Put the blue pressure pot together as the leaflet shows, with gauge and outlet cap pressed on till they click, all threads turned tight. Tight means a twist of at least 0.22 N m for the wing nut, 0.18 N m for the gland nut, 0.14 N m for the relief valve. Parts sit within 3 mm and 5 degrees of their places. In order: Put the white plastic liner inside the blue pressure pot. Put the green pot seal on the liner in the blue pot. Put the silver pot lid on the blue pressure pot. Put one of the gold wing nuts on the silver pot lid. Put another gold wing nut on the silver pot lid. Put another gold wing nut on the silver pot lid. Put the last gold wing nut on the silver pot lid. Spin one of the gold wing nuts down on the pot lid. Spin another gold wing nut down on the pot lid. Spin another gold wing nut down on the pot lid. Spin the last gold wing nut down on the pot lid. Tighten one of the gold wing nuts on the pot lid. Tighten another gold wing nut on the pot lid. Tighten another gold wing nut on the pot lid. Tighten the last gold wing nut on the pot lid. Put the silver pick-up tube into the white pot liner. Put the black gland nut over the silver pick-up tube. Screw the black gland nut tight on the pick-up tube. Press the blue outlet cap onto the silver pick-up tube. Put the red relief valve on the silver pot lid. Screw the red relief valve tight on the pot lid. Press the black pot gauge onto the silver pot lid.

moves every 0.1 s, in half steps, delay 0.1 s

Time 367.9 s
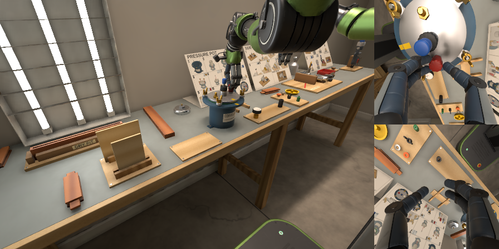C530 R613551470500600500485500401029t500476645i512523647m488523646e642511374 L547567438502600491478509597024t500522645i512481647m488481646e550507339

hold
hold
Li500498500m500498500
L500500496t500501500
Lt500502501i500498500
Li500498500
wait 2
L498498498500462500500
L496500498500422500500
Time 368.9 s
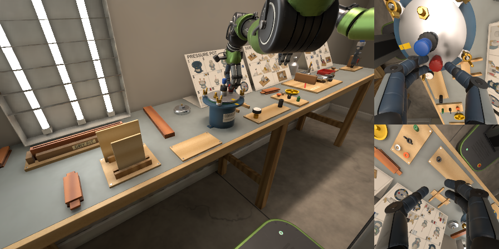C530 R613551470500600500485500401029t500476645i512523647m488523646e642511374 L547567438502600491477509597030t500524646i512477647m488478647e550507339

L496498498500396500500
L496500496500388502500
L498498496500386502500
L498498496500386502500t500495500i500505500m500504500
L498498496500386502500t500494500m500505500
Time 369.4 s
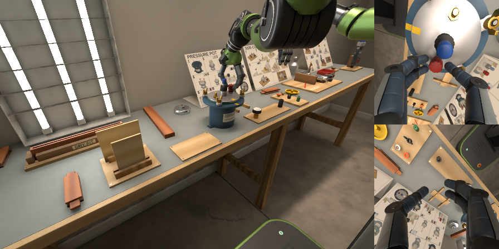C530 R613551470500600500485500401029t500476645i512523647m488523646e642511374 L547567438508600495418510556030t500524646i512477647m488478647e552505345

L498498496500392502500i500505500m500505500
L498498496500422502500t500494500i500506500m500505500
L500496496500462502500t500499500i500505500m500501500
L500498498500520500500t500497499i500502499m500503499
L500498500500568500500t500493497i500505498m500507498
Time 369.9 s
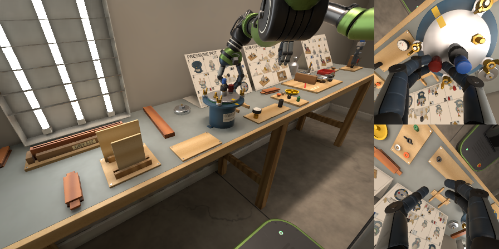C530 R613551470500600500485500401029t500476645i512523647m488523646e642511374 L547567437509600500400509503019t500518646i512483647m488481647e553503351

L500498502500600500500t500490496i500506497m500508497
L500498502500612500500
L502498502502616500500t500490496i500507497m500508497
L502498500502616500500t500490496
L502496500502616500500t500489496i500508497m500508497
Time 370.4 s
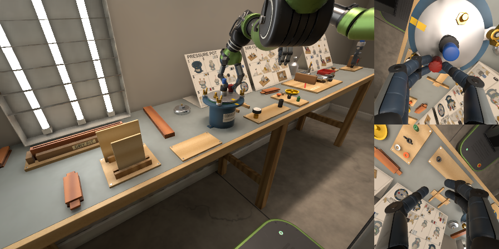C530 R613551470500600500485500401029t500476645i512523647m488523646e642511374 L547568438507600493422510561017t500517645i512483646m488483646e552506344

L502496500504610500500t500491497i500506498m500507498
L502496500504580500500t500497499i500502499m500502499
Lt500501500i500500499m500498500
Lt500503500i500499500m500496500
L498498496500504500500t500504500i500498500m500496500
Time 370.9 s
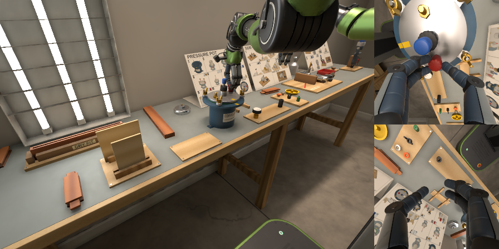C530 R613551470500600500485500401029t500476645i512523647m488523646e642511374 L548567438502600492477509597019t500518645i512481647m488483646e550507339

Lt500504500i500497500m500496500
hold
Lt500503500
hold
Li500499500m500499500
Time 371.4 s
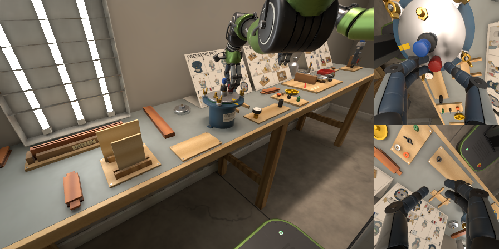C530 R613551470500600500485500401029t500476645i512523647m488523646e642511374 L547567438502600492478509597029t500524645i512478646m488478646e550507339

hold
hold
L498500496500454500500
L498500496500408500500
L498500496500372500500
L496498496500358502500t500497500i500503500m500503500
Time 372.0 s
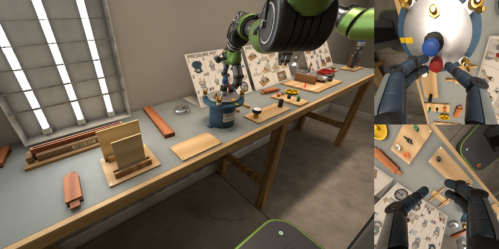C530 R613551470500600500485500401029t500476645i512523647m488523646e642511374 L547568438506600492442510581030t500524645i512477647m488477646e551507341

L498498496500352502500t500495500i500505500m500505500
L496496496500354502500
L498498498500392504500t500495500i500505500m500505500
L498498498500436504500t500495500i500505500m500505500
Lt500499500i500501500m500501500
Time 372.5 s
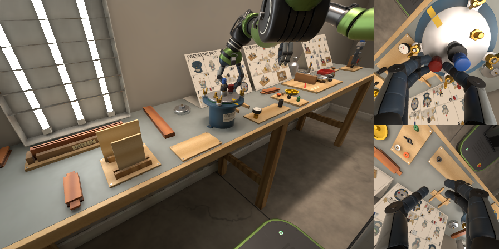C530 R613551470500600500485500401029t500476645i512523647m488523646e642511374 L547568438509600500401509507019t500519646i512482647m488482647e553503350

Lt500490496i500508497m500508497
Lt500479490i500516493m500517493
L498498498500504498500t500471484i500524489m500524489
L500498498500534498500
L500496500500568500500t500474486i500522490
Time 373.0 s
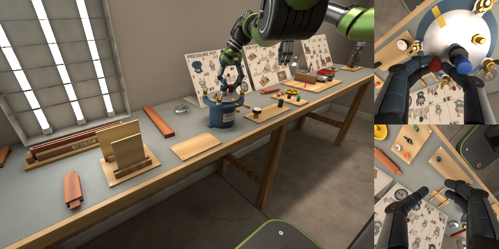C530 R613551470500600500485500401029t500476645i512523647m488523646e642511374 L547568437509600500400509504015t500516644i512484646m488483646e553503351

L502496500500596500500t500480491i500518493m500518493
L502496500502610500500t500477489i500520492m500520492
L502496502502614500500t500474486i500523490m500523490
L502496500502616502500t500473486i500525489
L502496498502616502500i500526488
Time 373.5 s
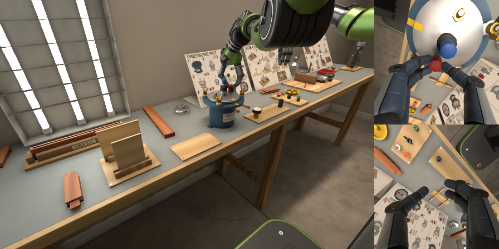C530 R613551470500600500485500401029t500476645i512523647m488523646e642511374 L547568438507600493426510567014t500516644i512482647m488486646e552506344

L499496494502612500500i500528487m500517492
L495496494502582500500i500529486m500514493
L493496493502546500500i500530485m500510494
hold
Li500532484m500507496
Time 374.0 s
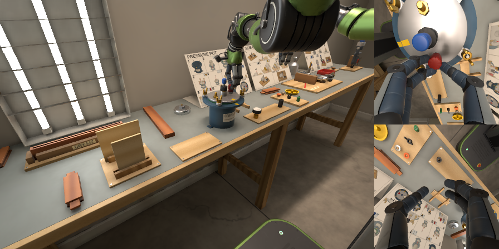C530 R613551470500600500485500401029t500476645i512523647m488523646e643511373 L549568439502600492477508597010t500514643i512480647m488494643e550507339

hold
L489498493500502500500
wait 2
L489498493500498500500t500486494i500519493m500503499
Lt500499500i500502500m500501500
L489498493498496500500t500501500i500499500m500499500
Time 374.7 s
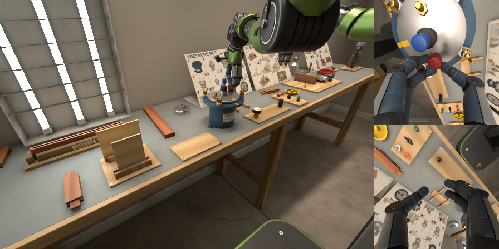C530 R613551470500600500485500401029t500476645i512523647m488523646e642511374 L549567439502600492478508597012t500514644i512479648m488493644e550507339

L489498493498494500500t500503500i500498500m500498500
Lt500503499i500497499m500496499
L489498491500486500500t500505500i500497499m500489500
L487498489498450500500t500506501m500485501
L487498487498406500500i500499500m500482503
